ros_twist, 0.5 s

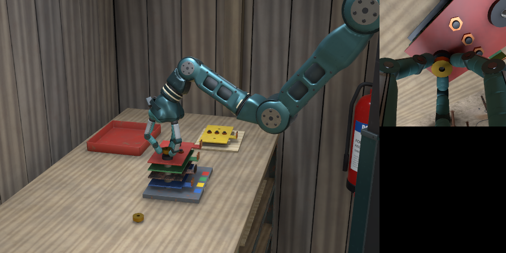R 389 -404 984, 0 1 -100, -91 41 1, 27, tips 0 -22 151, 18 10 151, -19 11 152. Base. Camera 1003 840 1555, -45 -82 -34, -87 49 0

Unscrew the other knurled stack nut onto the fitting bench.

twist: {linear: {x: 0.001, y: 0.000, z: 0.000}, angular: {x: -0.01, y: 0.00, z: 0.56}}
gripper: {position: 0.008}
thumb: {thumb_x: 0.000, thumb_y: 0.016, thumb_z: -0.005}
index: {index_x: -0.025, index_y: -0.013, index_z: -0.011}
middle: {middle_x: 0.024, middle_y: -0.014, middle_z: -0.011}
cmd_vel: {linear: {x: 0.000, y: 0.000}, angular: {z: 0.000}}
